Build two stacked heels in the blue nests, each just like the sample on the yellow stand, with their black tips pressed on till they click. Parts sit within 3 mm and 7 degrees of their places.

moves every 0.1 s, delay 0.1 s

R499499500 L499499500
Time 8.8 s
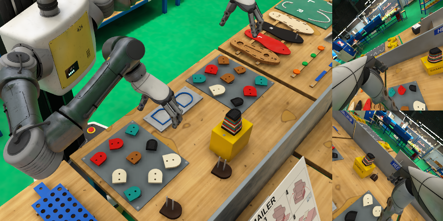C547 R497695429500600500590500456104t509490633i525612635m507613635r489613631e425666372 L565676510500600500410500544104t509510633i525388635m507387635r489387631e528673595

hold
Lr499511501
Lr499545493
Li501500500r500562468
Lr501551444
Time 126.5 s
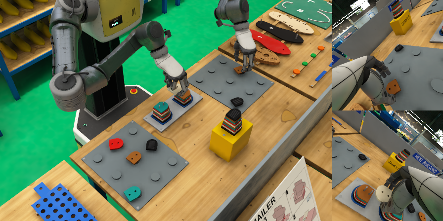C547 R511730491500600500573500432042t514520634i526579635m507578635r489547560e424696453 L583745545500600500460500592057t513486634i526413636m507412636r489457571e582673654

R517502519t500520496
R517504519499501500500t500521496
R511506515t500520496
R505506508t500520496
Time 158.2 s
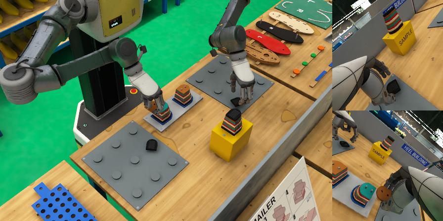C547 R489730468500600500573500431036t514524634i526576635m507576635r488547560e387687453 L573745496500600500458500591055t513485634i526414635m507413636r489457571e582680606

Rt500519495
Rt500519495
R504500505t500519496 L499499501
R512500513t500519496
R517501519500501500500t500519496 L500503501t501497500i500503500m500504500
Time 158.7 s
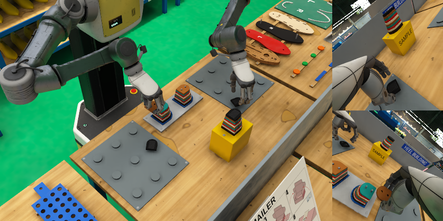C547 R490730469500600500573500431036t514524634i526576635m507576635r488547560e388688453 L573745496500600500458500591055t513485634i526414635m507413636r489457571e582680606

R518504520t500519496 L500511501t500495500m500503499
R514506516t500519495 L500516502t500499500i500501500
R508506509t500519495 L499514501t500498500i500501500m500502500
R502505504t500519495 L499510501t500493499i499504499m500504499r500500499
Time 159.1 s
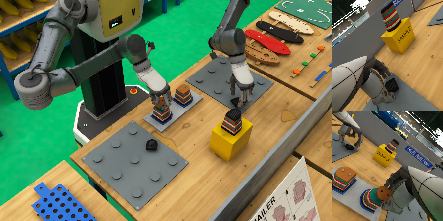C547 R497732476500600500572500431036t514524634i526576635m507575635r488547560e399693452 L573749496500600500458500591049t513482634i526416636m507416635r489457571e582683606

R500504502t500519496 L499506501t500498500i500503500m500502500r500500501
R499504502t500519496 L500503501t501497500i500505500m500504500r500500501
R500504501t500519496 Lt500497501m500504501
R500503501t500519496 Lt501496500i500505500m500504500
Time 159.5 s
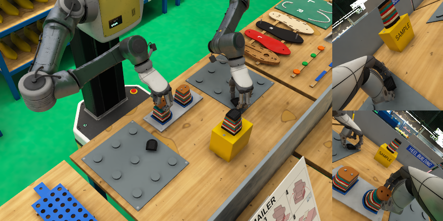C547 R497734476500600500572500431036t514524634i526576635m507575635r488547560e400695452 L573752496500600500458500591042t514478634i526420635m507420635r489457572e581685606

R500502501t500520495 Lt501496500i500504500m500505500
R499502501t500520495 Lt500500499i500505500m499500500
Rt500519495 Lt501493498i500502499m500503499r500500499
Rt500519495 Lt501484497i499504499m500506498r500500497
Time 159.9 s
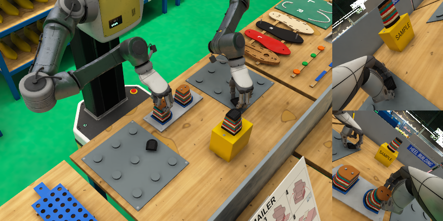C547 R498736477500600500572500431036t514524634i526576635m507575635r488547560e400696452 L573753496500600500458500591036t514477634i526425636m507423636r489457572e581685606

Rt500519496 Lt502478495i499507498m500509497
Rt500519496 Lt501480495i499509498r500500497
R500500501t500519496 Lt501481496i499510498m499511497r500500497
R500502501t500520495 Lt501482496r500500497
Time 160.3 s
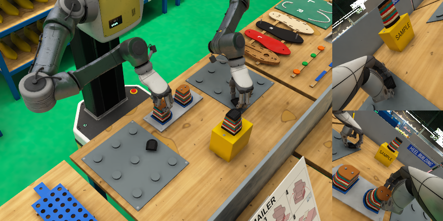C547 R497736476500600500572500431036t514524634i526576635m507575635r488547560e400696452 L573753496500600500458500591033t515473634i526424635m507423635r489457568e581685606

R499504501t500511498i499494499m500495499 Lt501482496r500500497
R499503501t500501500i500499500m500499500 Lt501481495m500509497r500499497
R499502501t500499500i500501500m500501500 Lt501481495r500499497
Lt501481495r500499497
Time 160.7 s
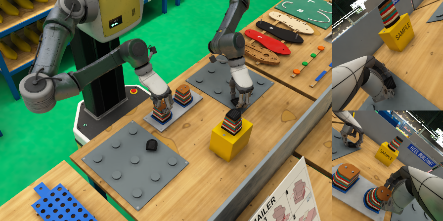C547 R497738476500600500572500431037t514523634i526576636m507576635r488547560e400697452 L573753496500600500458500591032t515473634i526425635m506424635r489456564e581685606

R500500501t500500499i500501500m500501500 L500496501t501481495
Ri500501500m500501500 L500491501t501481495r500499498
R499494500t500498500i500503500m500503500 L495484502500499500500t501481495
R499484498t499494501i500507500m500507500r500498503 L485476504t501481495r500498499e500485499
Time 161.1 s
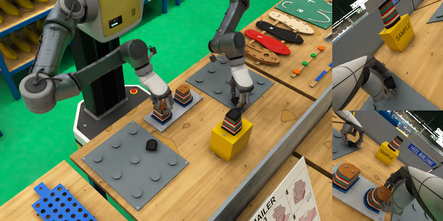C547 R497738476500600500572500431040t514521633i526578636m507577635r488547560e400697452 L573751496500600500458500591032t515473634i526425635m507424635r489455561e582685606

R497479489500496500500t499493501i500508500m500508500r500499505 L472473507500497500500t501481495e499484497
R493483474500489500500t499496500r500499506 L459475510500492500500t501481495e497486491
R490493461500483500500r501499506 L450478511500487500500t501481495
R489504456500480500500r501499505 L447480511500485500500t501481495
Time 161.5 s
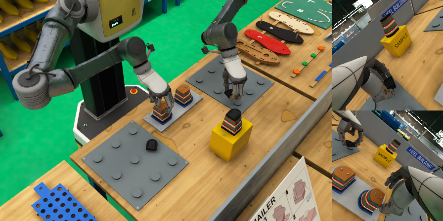C547 R496732471499600500577501436054t513515634i526586636m507586635r488546565e394691452 L563742499500600500453500588032t515473634i526425635m507424635r489453560e581679605

R489513456500479499500r500498504 L447482511501485500500t501481495
R490517458500480499500 L447482511501486500500t501481495e488489469
R490519461500480499500 L449483511501487500500t501481495e486489467
R491520465500480499500 L455488511501489500500t501481495e484490468
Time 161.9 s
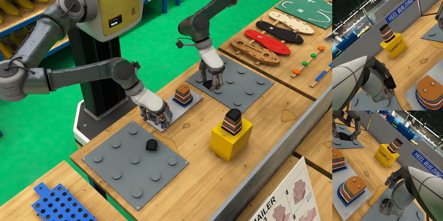C547 R492736453499600500592501460055t513515634i526587636m507586635r489543571e380686455 L542734503500600499436501577032t515473634i526425635m507424635r489453560e578675596

R494517473499483499500 L465492508501492500500t500481495
R497515485499487499500 L476496506t500481495
R499509495499492500500 L487497504t500481495
R499504500500496500500 L495499503500500501500t500481495
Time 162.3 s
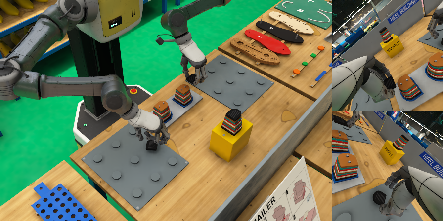C547 R490744442500600500599500484055t513515634i526587636m507586635r489543571e377685456 L527730506501600500427501569032t515473634i526425635m507424635r489453560e573672585

Lt500481495
Lt500481495
R500499502 Lt500481495
Lt500481495
Lt500481495
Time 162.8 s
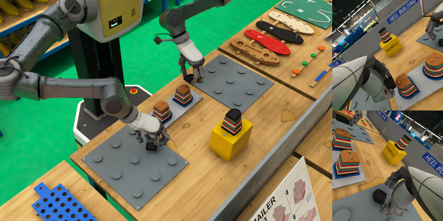C547 R489745441500600500599500488055t513515634i526587636m507586635r489543571e377685456 L525730506500600500427500569032t515473634i526425635m507424635r489453560e573673585

R500499502 Lt500481495
Lt500481495
Lt500481495
Lt500481495
Lt500481495
L499499500t500481495
L493499494500499500500t500481495
L486500488t500481495
L483503485t500481495
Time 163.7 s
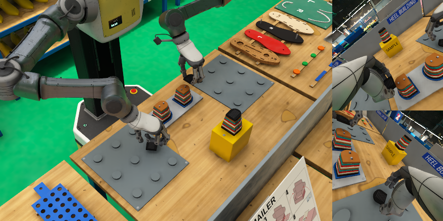C547 R489745442500600500599500488055t513515634i526587636m507586635r489543571e377685456 L524730505500600500427500568032t515473634i526425635m507424635r489453560e572673583

L485505486t500481495
L490506492t500481495
L495506497t500481495
L498505501t500481495
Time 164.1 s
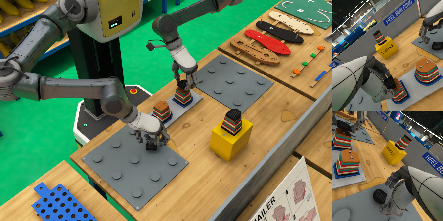C547 R489745441500600500599500488055t513515634i526587636m507586635r489543571e377685456 L518732499500600500427500568033t515473634i526425635m507424635r489453560e567674576

L500504501t500481495
L500503501t500481495
L500502501t500481495
L500502502t500481495
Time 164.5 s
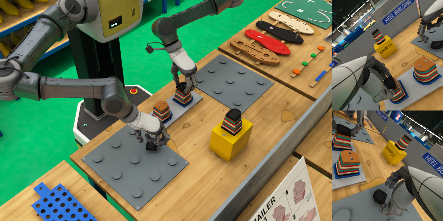C547 R489745441500600500599500488055t513515634i526587636m507586635r489543571e377685456 L518735499500600500427500568033t515474634i526425635m507424635r489453560e567676575

L500502502t500480495
Lt500480495
Lt500480495
Lt500480495
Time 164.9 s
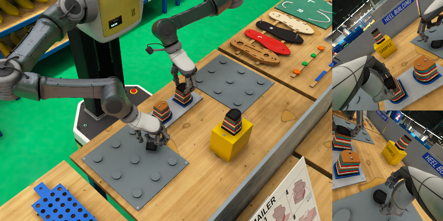C547 R489745441500600500599500488055t513515634i526587636m507586635r489543571e377685456 L518736499500600500427500568034t515474634i526425635m507424635r489453560e567677575

Lt499480495
Lt499484496i499507498m500508497
L500499501t500494499i500503499m500503499
L500498501t500501500i500499500m499500500
Lm500499500
Li500499500
